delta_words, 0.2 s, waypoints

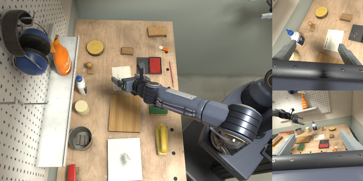R 582 780 771, -99 7 -15, -14 14 98, 110. L -7 921 473, -46 64 61, 89 33 32, 104. Camera 1188, 4 91 41, 100 -4 0

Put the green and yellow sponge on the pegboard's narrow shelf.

R right 0 tipaway 0 L right 34 down 36 near 3 tipnear 11 cw 7 tipright 6 open 3
